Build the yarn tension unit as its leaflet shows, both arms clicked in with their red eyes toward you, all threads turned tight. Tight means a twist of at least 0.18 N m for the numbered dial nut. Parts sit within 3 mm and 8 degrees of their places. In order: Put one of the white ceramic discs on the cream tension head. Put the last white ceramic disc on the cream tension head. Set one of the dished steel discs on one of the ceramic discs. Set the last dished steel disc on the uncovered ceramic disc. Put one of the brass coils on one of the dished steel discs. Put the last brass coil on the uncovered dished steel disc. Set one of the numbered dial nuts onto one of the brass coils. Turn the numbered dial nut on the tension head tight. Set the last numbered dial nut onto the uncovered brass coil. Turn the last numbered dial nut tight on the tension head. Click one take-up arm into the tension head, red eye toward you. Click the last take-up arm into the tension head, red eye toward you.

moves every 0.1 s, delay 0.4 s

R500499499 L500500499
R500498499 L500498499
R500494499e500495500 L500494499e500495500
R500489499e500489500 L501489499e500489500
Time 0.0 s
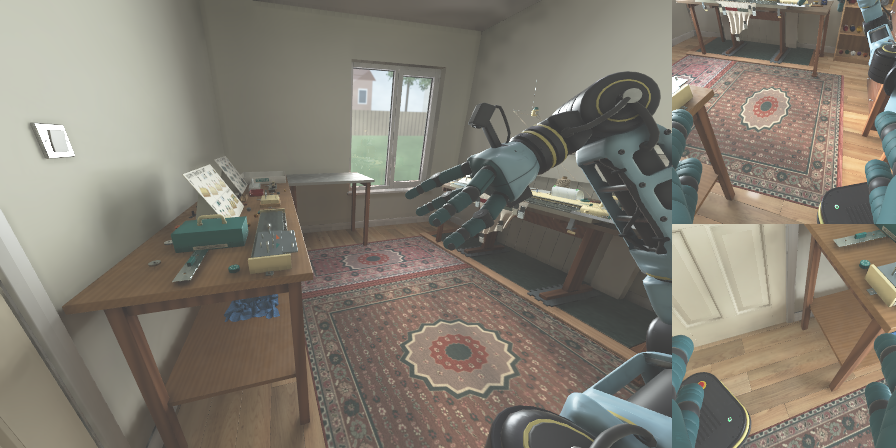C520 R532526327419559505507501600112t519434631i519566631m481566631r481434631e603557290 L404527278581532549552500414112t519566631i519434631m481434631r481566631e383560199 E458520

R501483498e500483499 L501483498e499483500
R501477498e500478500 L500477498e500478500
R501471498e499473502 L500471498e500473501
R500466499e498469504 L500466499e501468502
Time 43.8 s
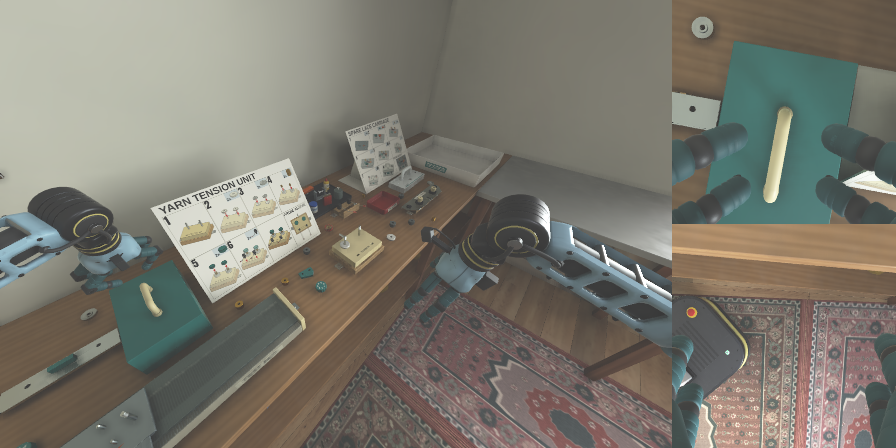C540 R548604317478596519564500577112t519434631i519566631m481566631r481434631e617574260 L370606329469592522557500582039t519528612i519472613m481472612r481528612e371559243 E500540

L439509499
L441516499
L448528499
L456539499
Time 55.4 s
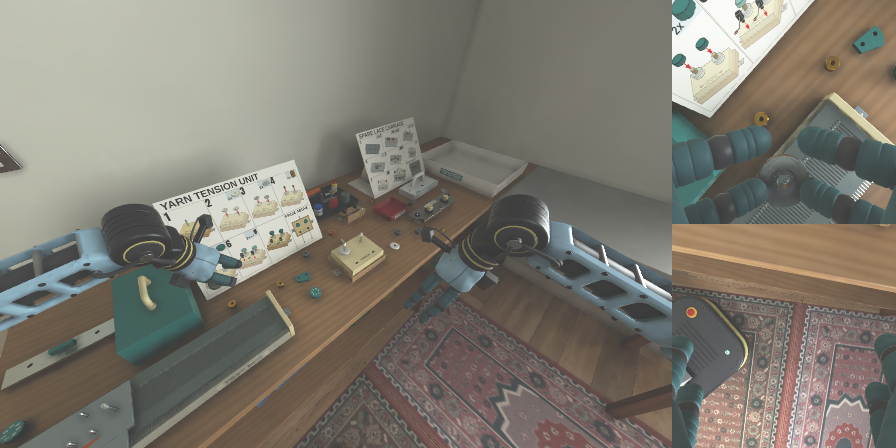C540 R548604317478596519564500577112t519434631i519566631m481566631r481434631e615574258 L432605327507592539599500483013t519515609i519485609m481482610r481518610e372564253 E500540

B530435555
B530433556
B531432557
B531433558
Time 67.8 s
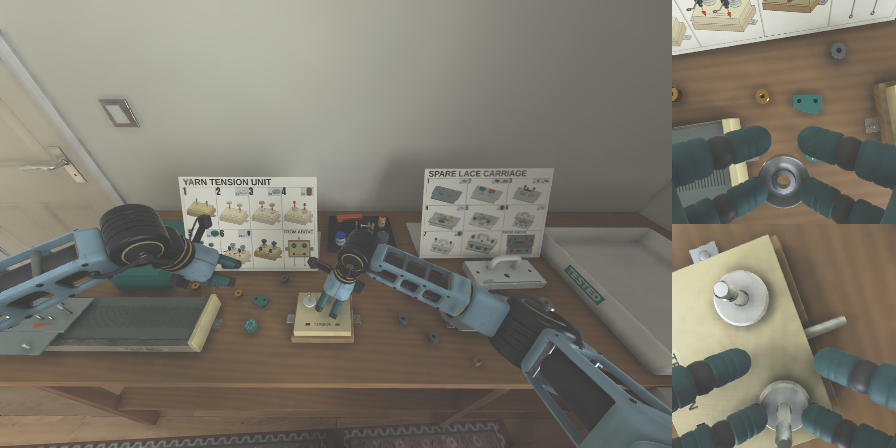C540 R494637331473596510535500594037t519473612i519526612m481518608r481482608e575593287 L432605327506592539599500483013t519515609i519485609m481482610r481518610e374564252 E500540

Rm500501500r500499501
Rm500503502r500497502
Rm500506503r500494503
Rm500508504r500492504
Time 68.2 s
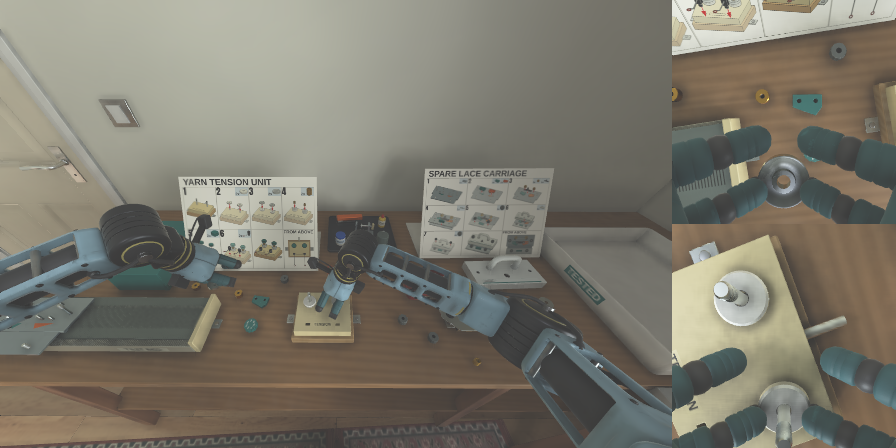C540 R494637331473596510535500594039t519472612i519528612m481518607r481482607e575593287 L432605327506592539599500483013t519515609i519485609m481482610r481518610e374564252 E500540

Rm500507503r500493503
Rm500505502
hold
hold
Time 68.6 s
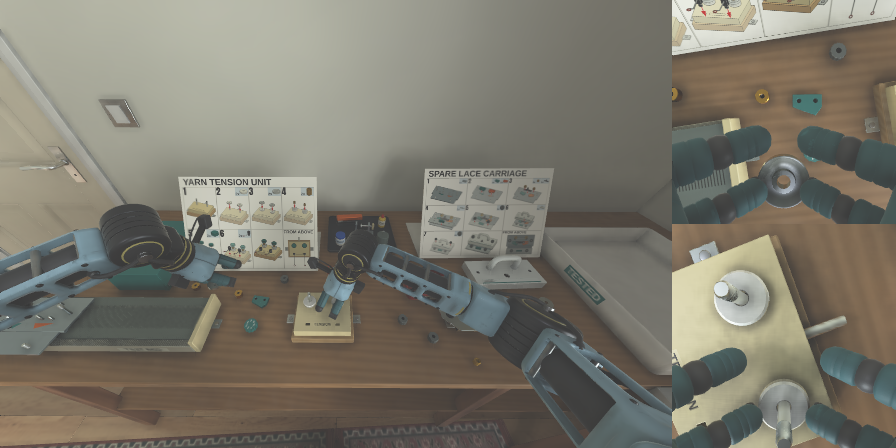C540 R494637331473596510535500594039t519472612i519528612m481523610r481477610e575593287 L432605327506592539599500483013t519515609i519485609m481482610r481518610e374564252 E500540

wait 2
R501490499
R501477499 L503500499
R501460499e498487508 L516501497
R502449500500502500500 L532502496
R509443500499506499500 L550503495
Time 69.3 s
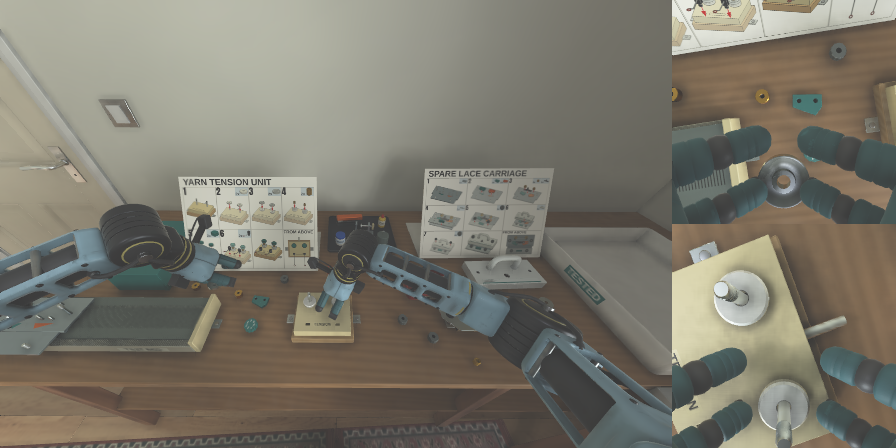C540 R494636331473596510535500594039t519472612i519528612m481528612r481473612e575593287 L432605327506592539599500483013t519515609i519485609m481482610r481518610e374564252 E500540

R520443500499511499500 L561504494
R537455501499514498500 L567505493500501500500
R551469501499516498500 L569506492
R562485502499516498500 L568511493
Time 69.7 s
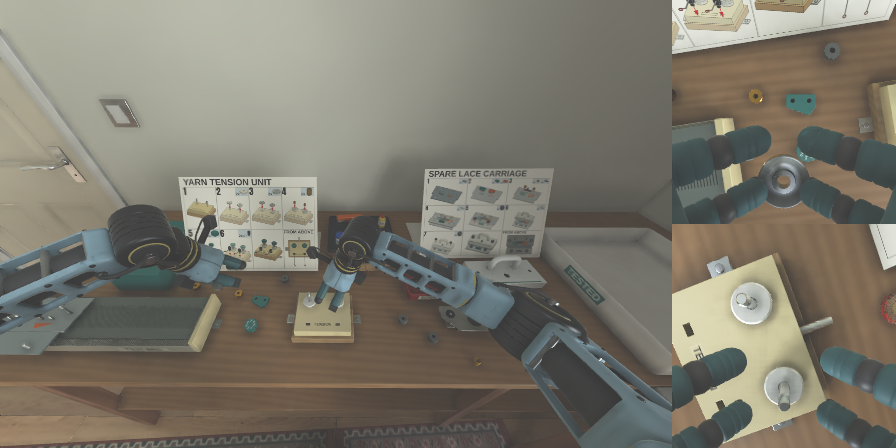C540 R494623331473596511536500593039t519472612i519528612m481528612r481472612e575588290 L438605326506592539599500483013t519515609i519485609m481482610r481518610e377566259 E500540

R566494502499516498500 L564517493
R568500502500516498500e542498475 L552521494
R568501502500516498500 L538521495
R567501502500516498500 L522516496
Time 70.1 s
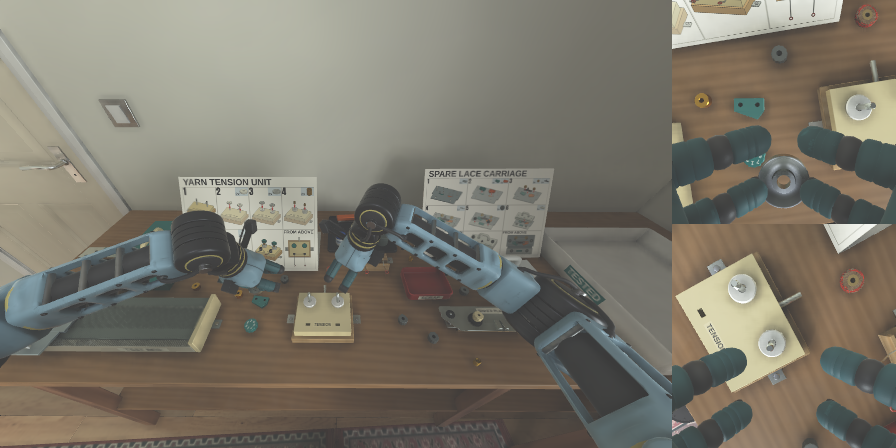C540 R509607332477596515553500585039t519472612i519528612m481528612r481472612e585582289 L463608324506592539598500483013t519515609i519485609m481482610r481518610e390573276 E500540

R567501502500516499500
R567501502500516499500
R567501502501516499500
R566501502501516499500
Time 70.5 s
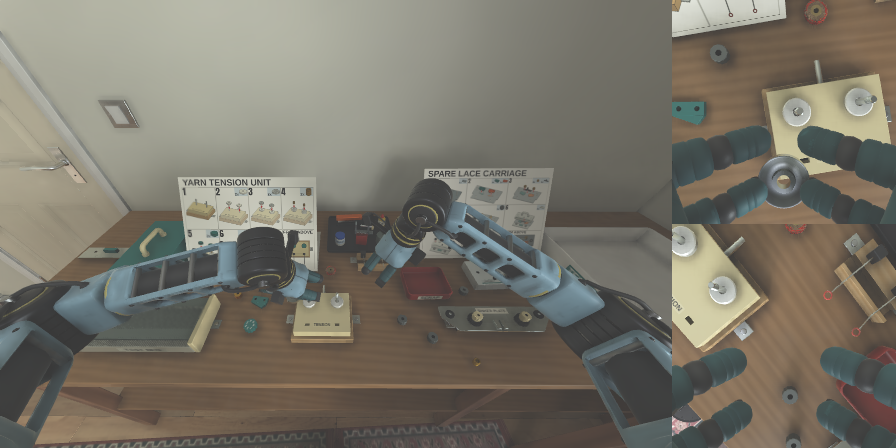C540 R529607333481596518566499575039t519472612i519528612m481528612r481472612e599582279 L477614322506592539598501483013t519515609i519485609m481482610r481518610e401579284 E500540

R566501502501516499500
R566501502501516499500
R566501502501516499500
R566500502502516499500
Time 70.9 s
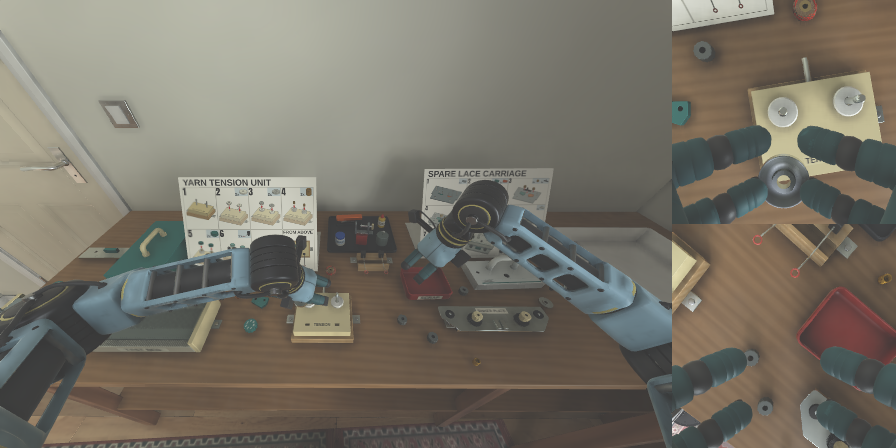C540 R552607334485596522579498561039t519472612i519528612m481528612r481472612e612578267 L479615322507592539598500482013t519515609i519485609m481482610r481518610e401579285 E500540

R566500502502516499500
R566500502503516500500
R566500502503516500500
R565500502503516500500
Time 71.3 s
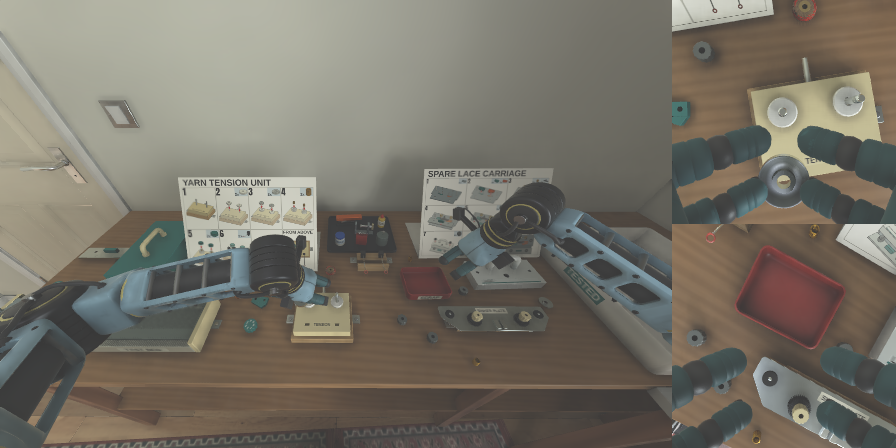C540 R578607336490596526590497543039t519472612i519528612m481528612r481472612e619571255 L479615322507592539598500482013t519515609i519485609m481482610r481518610e401579285 E500540

R565500502503516500500
R565500502503516500500
R566501502503516500500
R565505502503515500500
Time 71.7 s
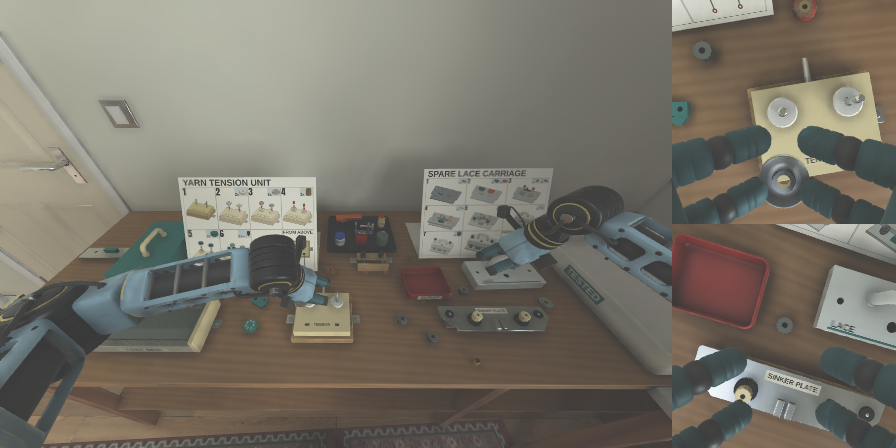C540 R599607337494595530596497527039t519472612i519528612m481528612r481472612e623565246 L478615322507592539598500482013t519515609i519485609m481482610r481518610e401579285 E500540

R563511502503515501500
R556524501504515501500
R548537501504515501500
R537548500504514500500
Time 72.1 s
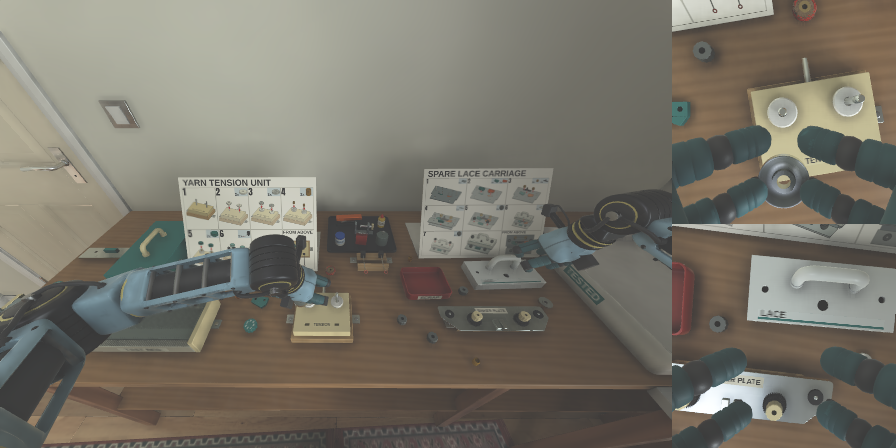C540 R625608338500594534600498506040t519472612i519528612m481528612r481472612e624562243 L478615322507592539598500482013t519515609i519485609m481482610r481518610e401579285 E500540

R528554500503511500500
R519550500502507500500
R512542500
R506527499
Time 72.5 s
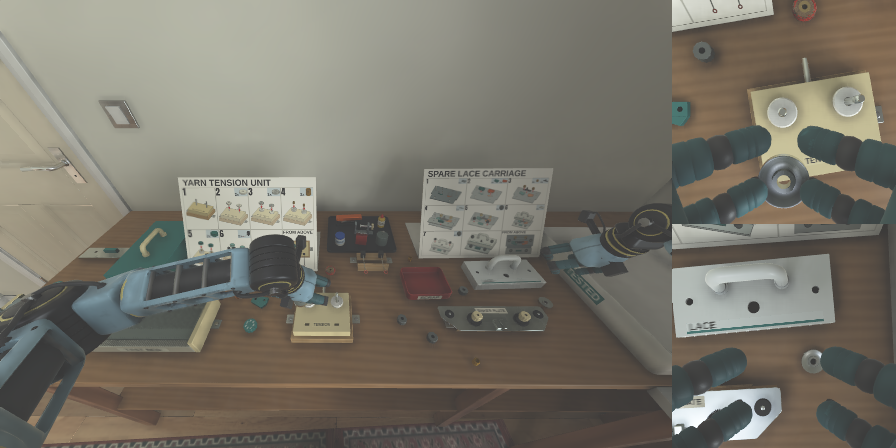C540 R641616339503593537600500491040t519472612i519528612m481528612r481472612e623564244 L478615322507592539598500482013t519515609i519485609m481482610r481518610e401579285 E500540

hold
hold
hold
hold
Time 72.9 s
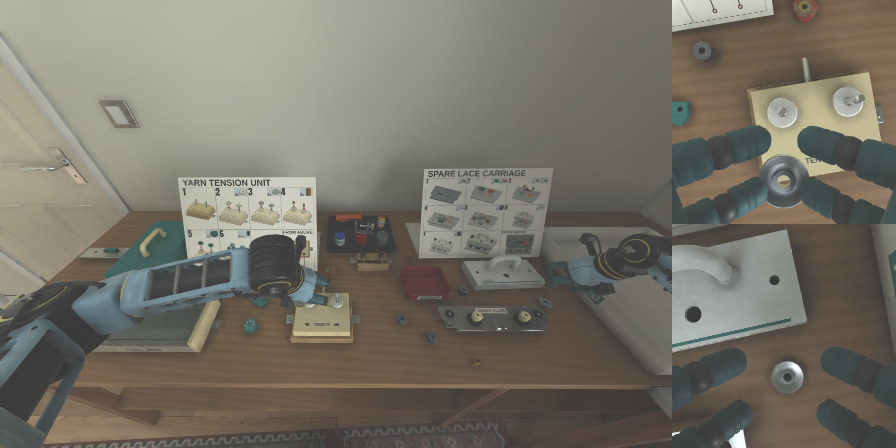C540 R649632339506592538598501483040t519472612i519528612m481528612r481472612e622570246 L478615322507592539598500482013t519515609i519485609m481482610r481518610e401579284 E500540

hold
hold
R498500499
R497499500
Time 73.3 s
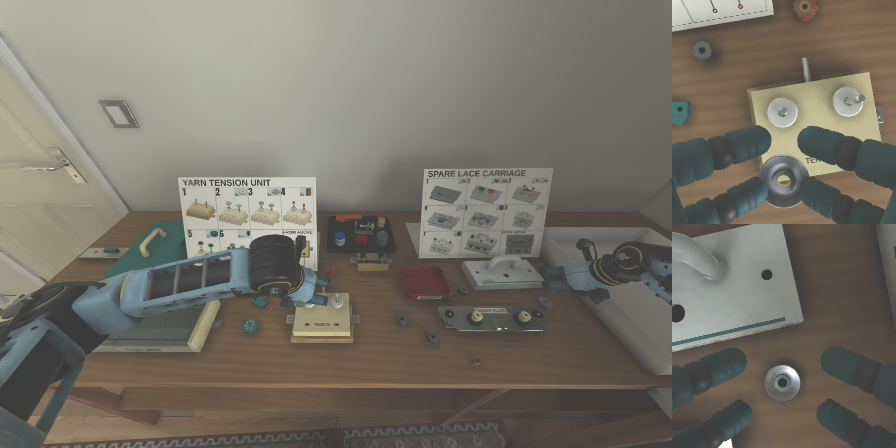C540 R649634339506592538598500483040t519472612i519528612m481528612r481472612e622570246 L478615322507592539598500482013t519515609i519485609m481482610r481518610e401579285 E500540

hold
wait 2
L500505509
L501510518
L503517527
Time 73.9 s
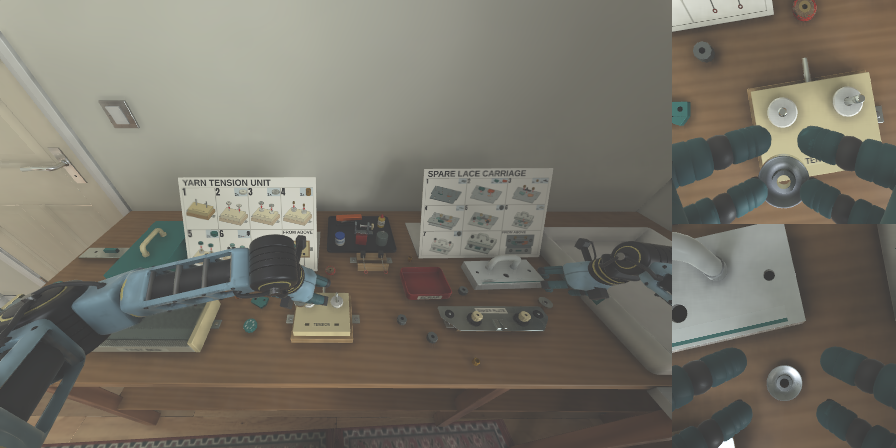C540 R649634340506592538598500483040t519472612i519528612m481528612r481472612e622570246 L478615322507592539598500482013t519515609i519485609m481482610r481518610e401579285 E500540

L503520529
L502521523
L501518514
R499500498 L500515505
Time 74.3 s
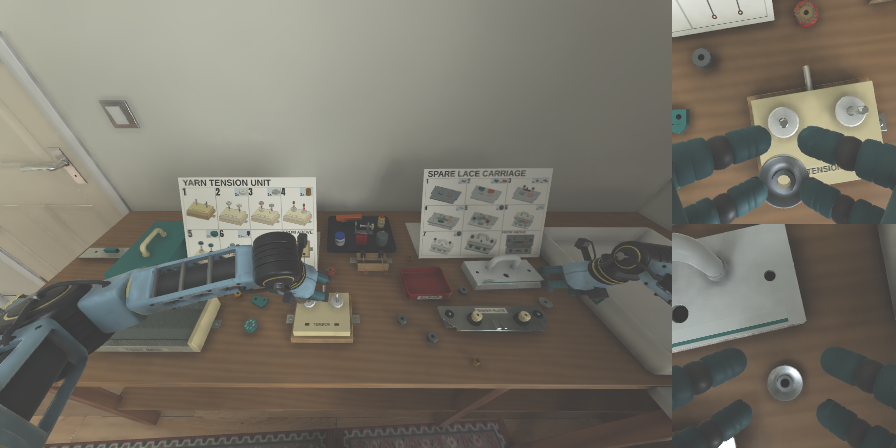C540 R649634340506592538598500483040t519472612i519528612m481528612r481472612e622570246 L479619329506592538598500483013t519515609i519485609m481482610r481518610e402580285 E500540

L499511500
L499509499
L499508499
L499510499
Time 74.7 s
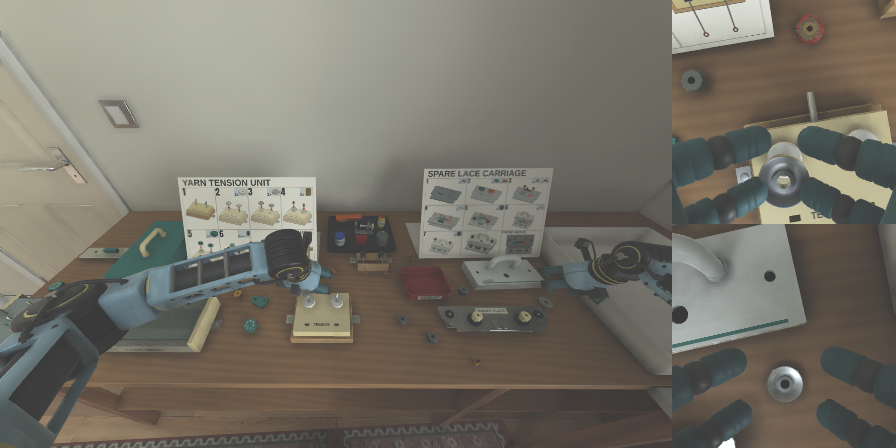C540 R648634340506592538598500483040t519472612i519528612m481528612r481472612e622570246 L480625334506592538598500482013t519515609i519485609m481482610r481518610e405581286 E500540

L499513499
L499516499
L499517499
L499516499
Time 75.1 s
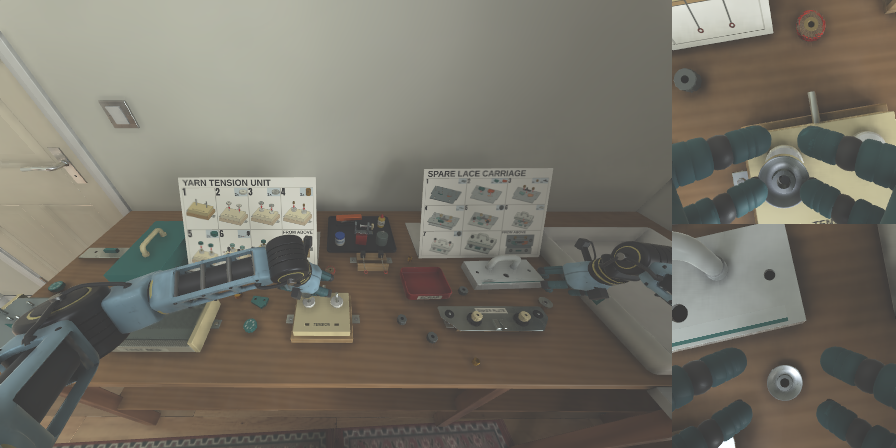C540 R648634340506592538598501483040t519472612i519528612m481528612r481472612e622570246 L480627334507592539598500482013t519515609i519485609m481482610r481518610e404583285 E500540

L499513500
hold
L499504499
hold
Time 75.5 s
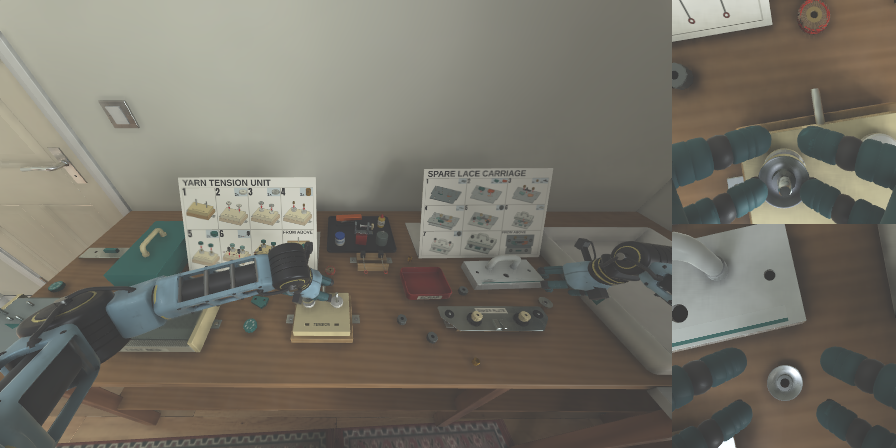C540 R648634340506592538598501483040t519472612i519528612m481528612r481472612e622570246 L480633334507592539598500482013t519515609i519485609m481482610r481518610e405584285 E500540

hold
hold
Lt500507500i500493500m500520479r500480479
Lt500513504i500486504m500516486r500484486
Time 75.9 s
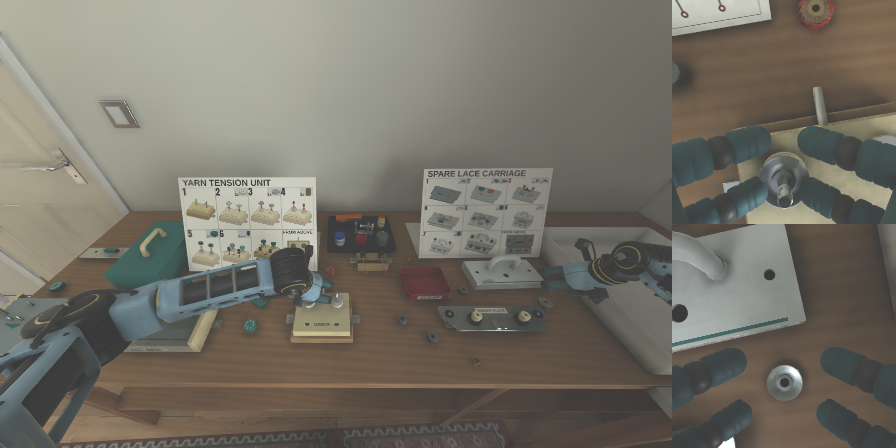C540 R648634340506592538598501483040t519472612i519528612m481528612r481472612e622570246 L480634334507592539598500482013t519515609i519485609m481482610r481518610e405585284 E500540

Lm500514487r500486487
Lm500513488r500487488
Li500497501m500511490r500489490
Lt500501500i500499500m500510491r500490492
Lm500508493r500492493
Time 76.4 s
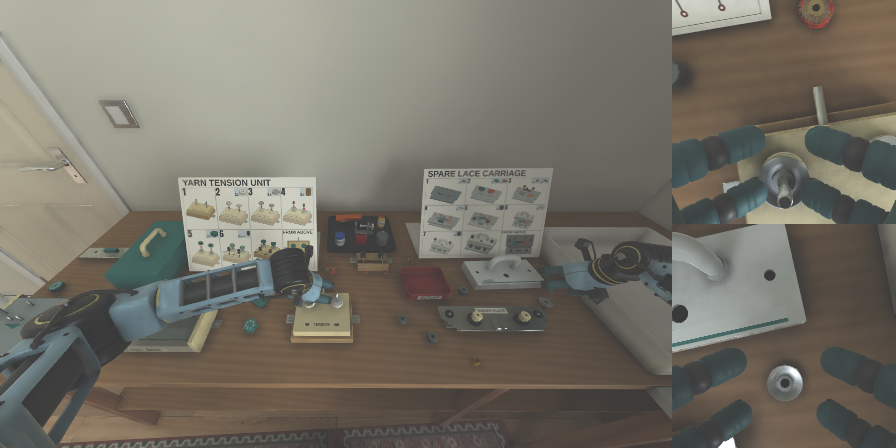C540 R648634340506592538598501483040t519472612i519528612m481528612r481472612e622570246 L480634334507592539598500482034t519525612i519475612m481482610r481518609e405585284 E500540

Lm500507494r500493495
Lm500505496r500495496
Lm500503497r500496497
Lm500501499r500498499
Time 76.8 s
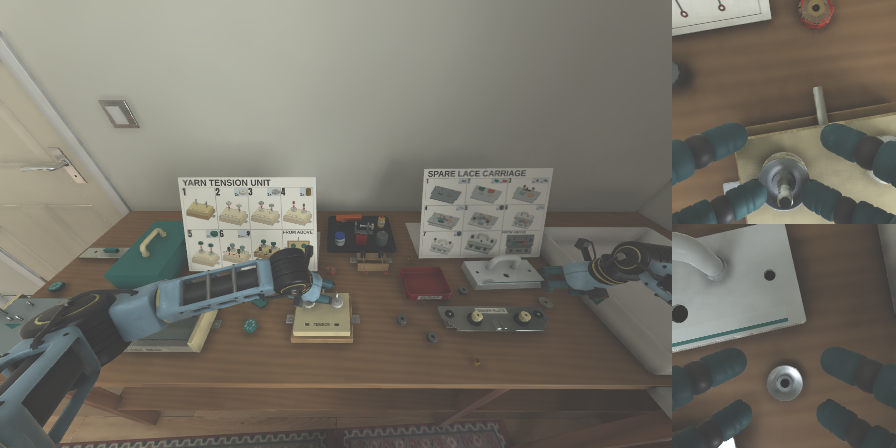C540 R648634340506592538598501483040t519472612i519528612m481528612r481472612e622570246 L480634334507592539598500482039t519528613i519472613m481482608r481518608e405585284 E500540

Lm500499500r500500499
Lm500498502r500502501
Lm500496503r500504502
Lm500493504r500508504
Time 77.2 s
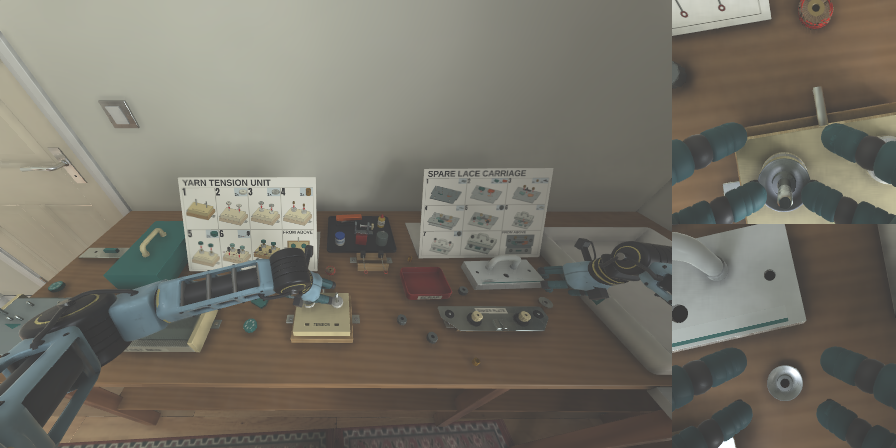C540 R648634340506592538598501483040t519472612i519528612m481528612r481472612e622570246 L480634334507592539598500482040t519528613i519472613m481482607r481518608e405585284 E500540

Lm500492504r500508504
hold
hold
L499500499
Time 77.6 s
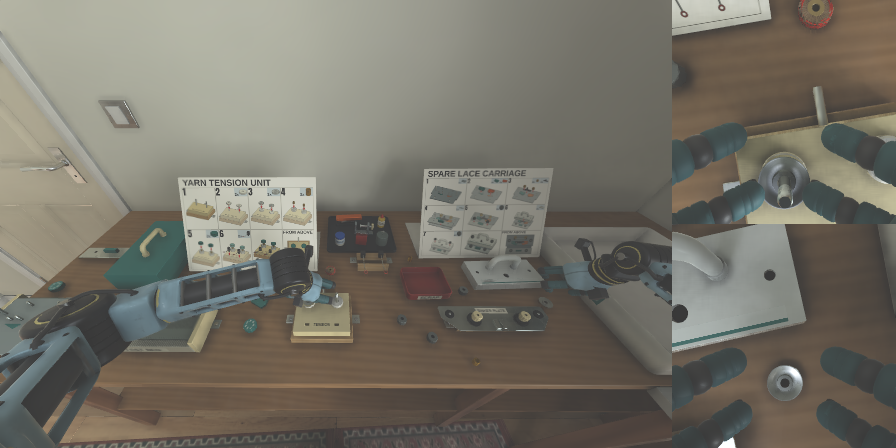C540 R649634340506592538598500483040t519472612i519528612m481528612r481472612e622570246 L480634334507592539598500482040t519528613i519472613m481479609r481521609e405585284 E500540

L499494499m500499500r500501500
L499485499
L499472499
L499461500
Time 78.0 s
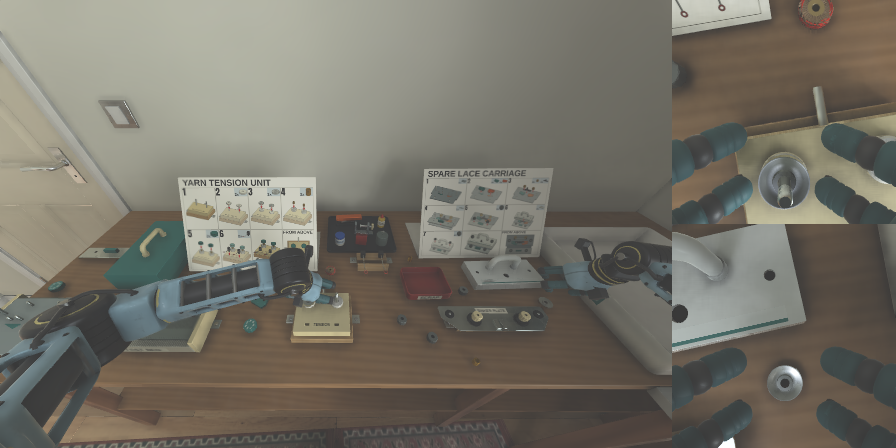C540 R649634340506592538598501483040t519472612i519528612m481528612r481472612e622570246 L480634334507592539598500482040t519528613i519472613m481473613r481527612e405585284 E500540

L499456500
L499459499
L500473499
L499486499
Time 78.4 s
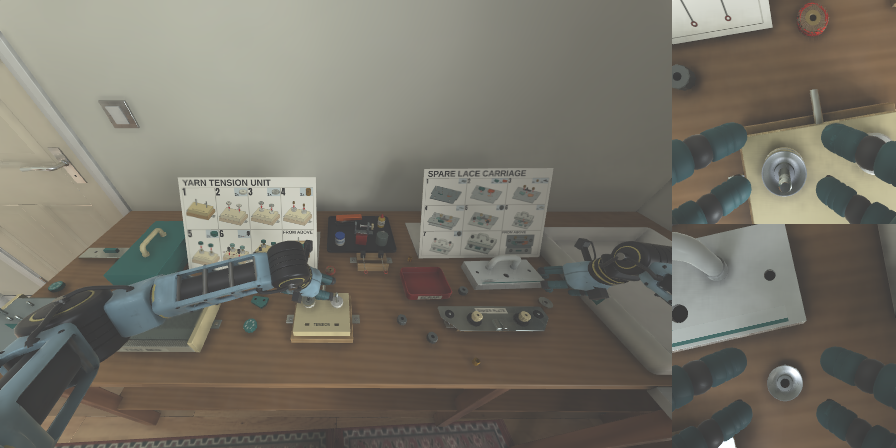C540 R649634340506592538598501483040t519472612i519528612m481528612r481472612e622570246 L480624334507592539598500482040t519528613i519472613m481472612r481528612e404582285 E500540

hold
L499500499
hold
hold
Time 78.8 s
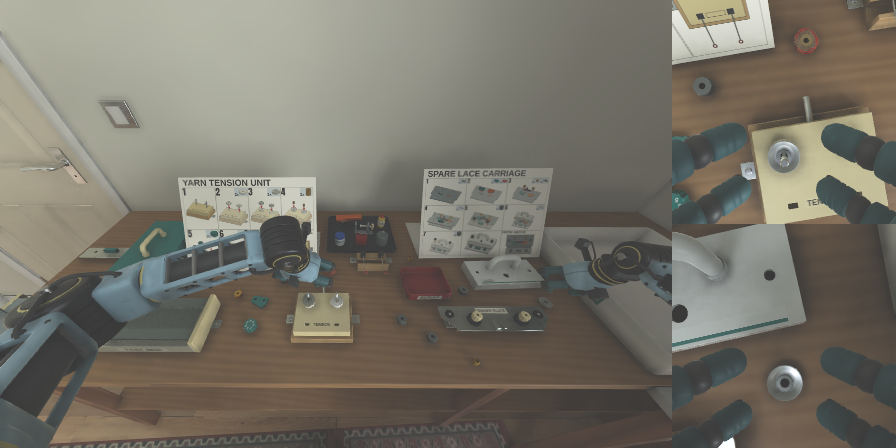C540 R648634340506592538598501483040t519472612i519528612m481528612r481472612e622570246 L480615334507592539598500482040t519528613i519472613m481472612r481528612e405578287 E500540

Lt500505506i500495506m500495506r500505506
Lt500517515i500483515m500483515r500517515
Lt500529517i500471518m500470518r500530518
Lt500528512i500472513m500472513r500528513
Lt500520504
Lt500510500i500488500m500488500r500512500
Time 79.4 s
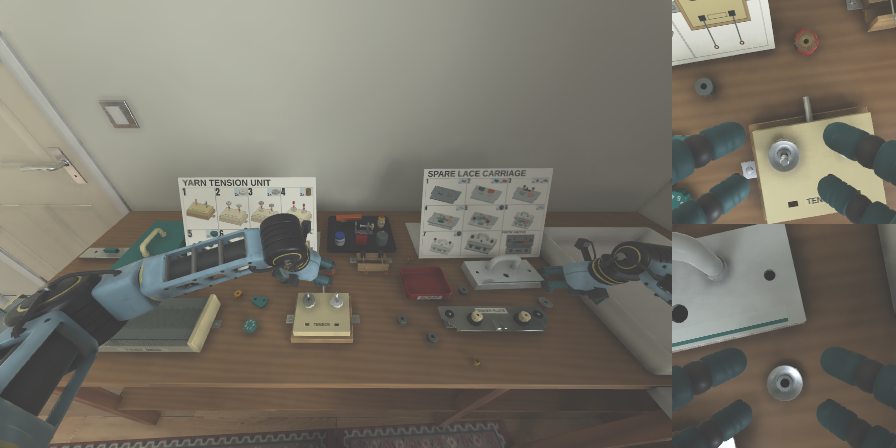C540 R649634340506592538598501483040t519472612i519528612m481528612r481472612e622570246 L480615334507592539598500482053t519535620i519466619m481466619r481534619e405578287 E500540

hold
Lr500504500
R499502499 Li500498500
R499511500 Lm500499500
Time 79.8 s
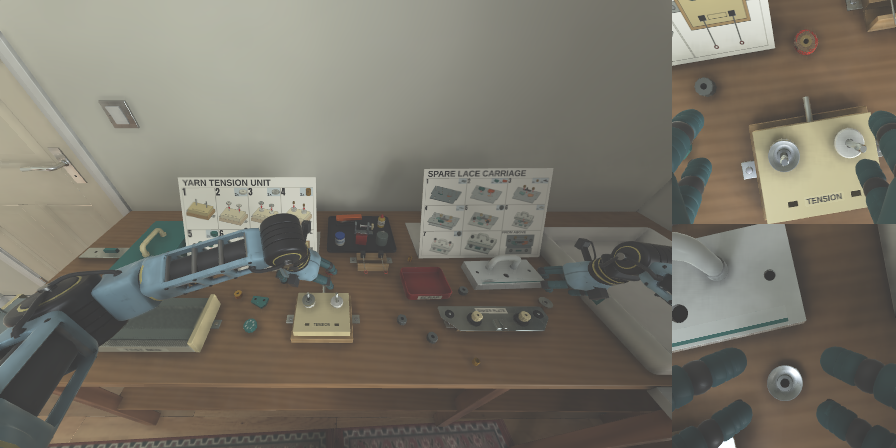C540 R649634340506592538598501483040t519472612i519528612m481528612r481472612e622570246 L480615334507592539598500482111t519565631i519438632m481438632r481562631e405578287 E500540

R499522501500500499500
R499532501
R499535501
R499530500
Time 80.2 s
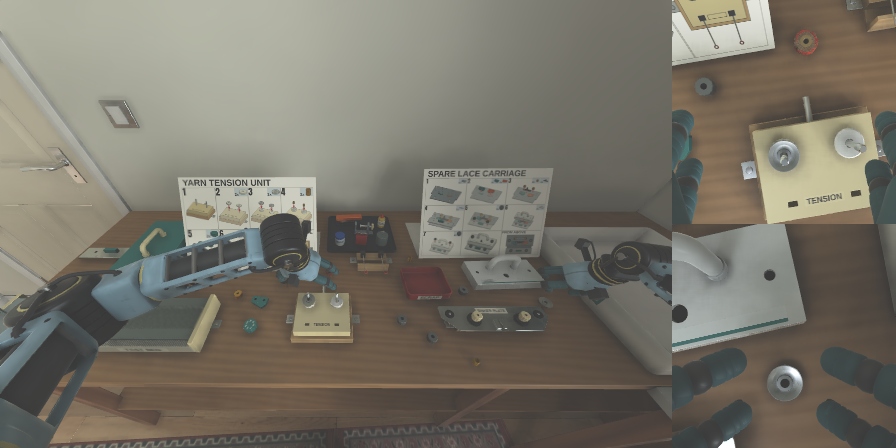C540 R649635340506592538598501483040t519472612i519528612m481528612r481472612e622571247 L480615334507592539598500482112t519566631i519434631m481434631r481566631e405578287 E500540

R499522499
R500512499
R499506499
hold
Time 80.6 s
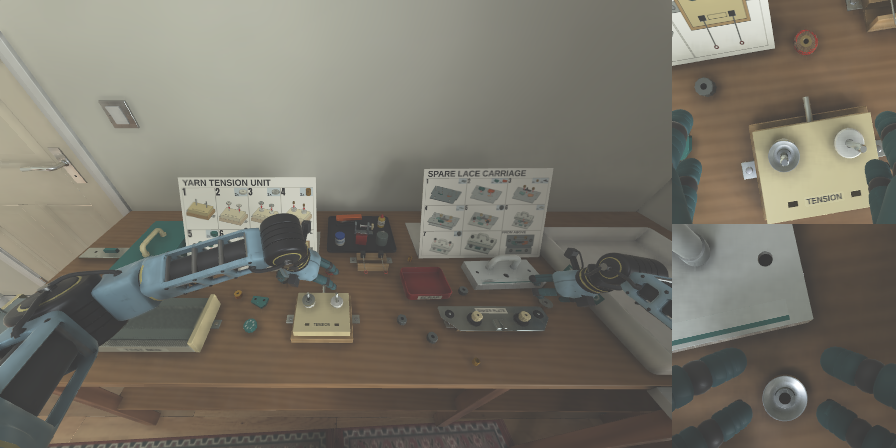C540 R649647340507592538598500483040t519472612i519528612m481528612r481472612e620576249 L480615334507592539598500482112t519566631i519434631m481434631r481566631e405578287 E500540

hold
hold
Rt500503497i500497497m500497497r500503497 L496491499498499500500t500494500i500506500m500507500r500494500
Rt500509497i500491497m500491497r500509497 L490482499496497499500t500488500i500512500m500513500r500488500
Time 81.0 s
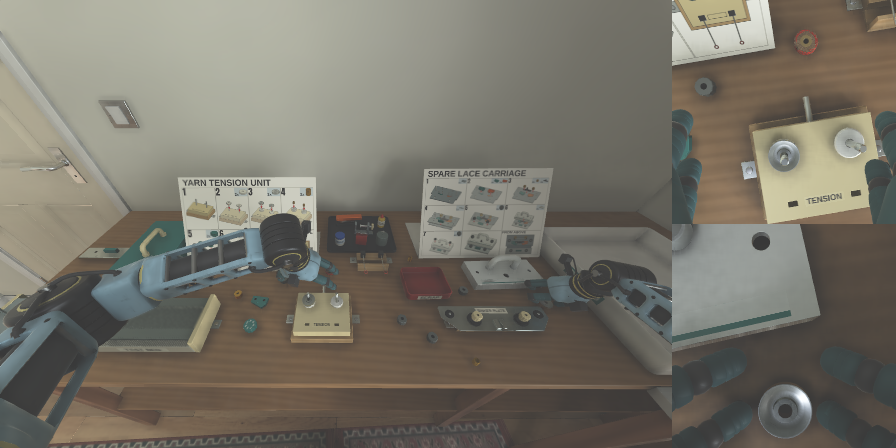C540 R649649340507592538598500483040t519472612i519528612m481528612r481473612e619577250 L480615334507592539598500482112t519566631i519434631m481434631r481566631e405578287 E500540

Rt500510498m500490498r500510498 L475478498494495499500t500488500i500512500m500512500
R499500499i500491499m500490499r500509499 L459481497492494499500t500489500i500511500m500511500r500490500
Rt500505499i500494499m500500499r500500499 L444487496491493499500t500489500i500511500m500511500r500490500
Rt500501499i500498498m500496497r500504497 L437492496490492499500t500489500i500511500m500512500r500489500
Rt500501498i500498497m500494496r500506496 L435496496490492500500t500489500i500511500m500511500r500490500
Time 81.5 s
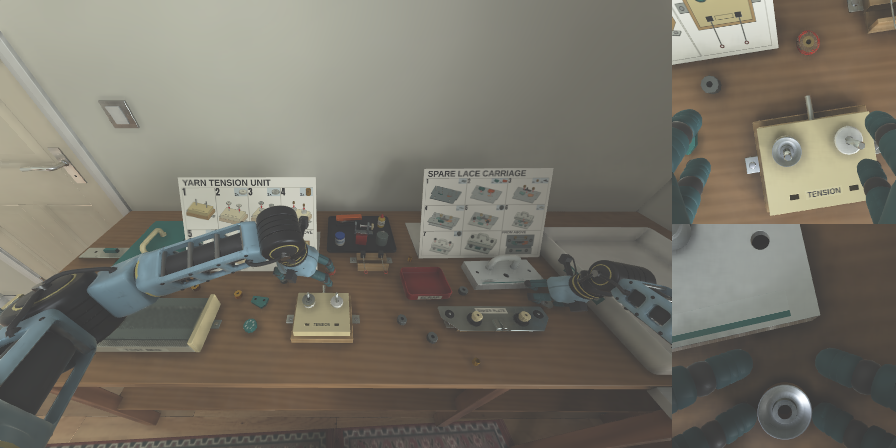C540 R649649340507592538598500483026t519480609i519521610m481522610r481478610e619577250 L477610334506593536599499485095t519555631i519444631m481444631r481556632e403576287 E500540

Rt500502499i500497498m500493497r500507497 L434497496489492500500t500489500i500511500m500511500r500490500
Rt500502499 L434498496489491501500t500489500i500511500m500512500r500490500
Rm500494498r500505499 L434499496489491501500t500488500i500511500m500512500r500489500
Rt500501499i500498499m500494497r500505498 L434499496490491501500t500495500i500511500m500511500r500489500
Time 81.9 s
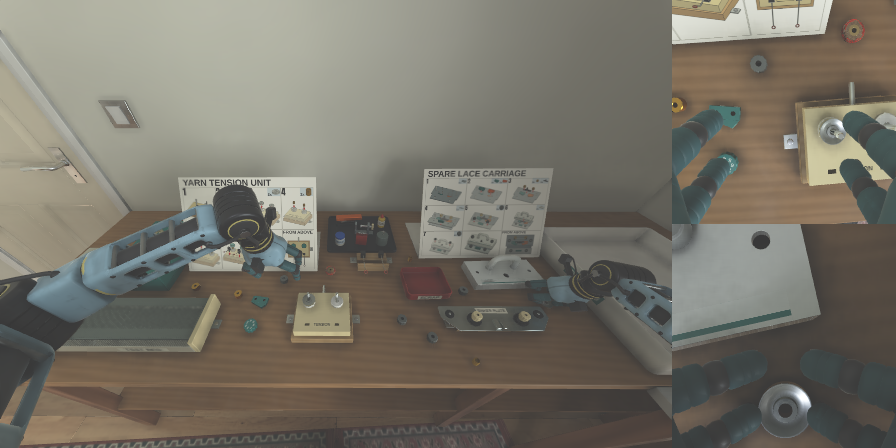C540 R649649340507592538598500483017t519484608i519516608m481520609r481480609e619577250 L457606333505596526600496494069t519542631i519456631m481457631r481545632e391572279 E500540

Ri500498499m500493497r500506498 L435498495490491501500t500495500i500505500m500505500r500490500
Rt500502499i500498499m500492496r500507497 L436498495491492501500i500505500m500504500r500494500
Ri500498499 L439498496491492502500t500496499i500505499m500504499r500496499
Rm500491495r500508496 L447499496492493502500t500492498i500512497m500512497r500490497
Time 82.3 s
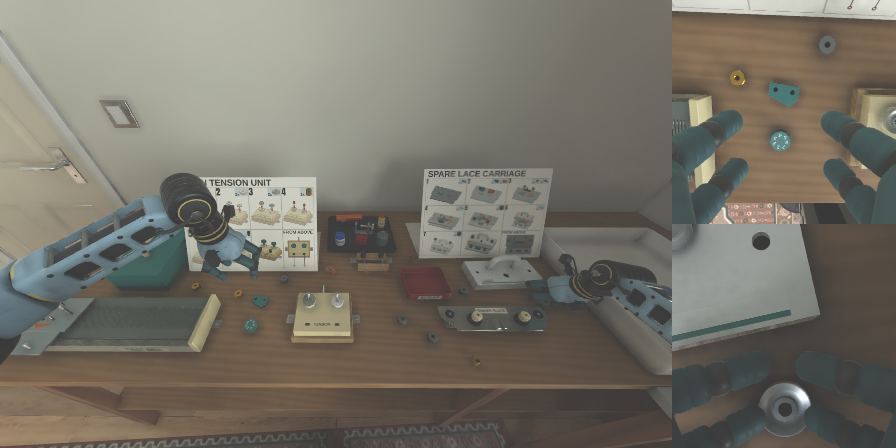C540 R649649340507592538598500483012t519485607i519514607m481520609r481482608e620577250 L435605331503599514600496505044t519529631i519469632m481470631r481533632e382569269 E500540

Rt500501500i500498499m500490495 L458499497493494502500t500499500i500501500m500501500r500499500
Rt500501499i500498498m500489494r500509495 L475500498t500502500r500501500
Rt500502499i500497498r500510495 L488500499t500504501m500495501
Ri500498499 Li500498500
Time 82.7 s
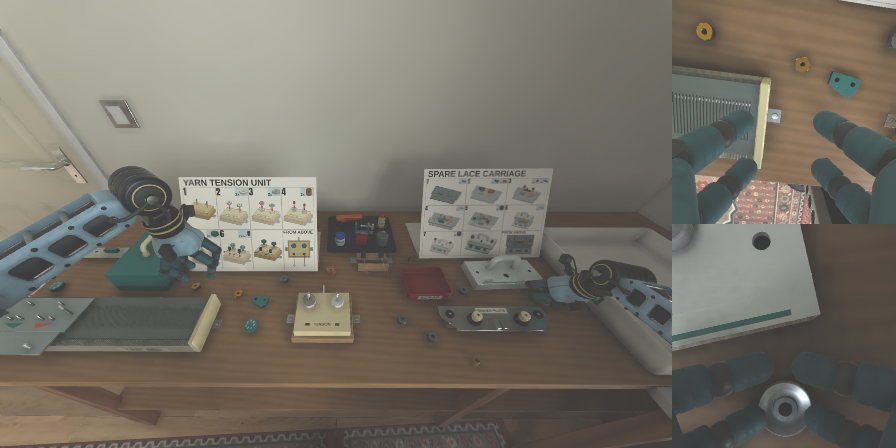C540 R649648340507592538598500483008t519487606i519512606m481520609r481482608e620577250 L414604330501600503599498514032t519524631i519476631m481476631r481525631e378566262 E500540

Rt500501500i500499500r500509495
Rt500496504i500506505m500495500r500503501
Rm500494500r500504501
Rm500493500r500505501
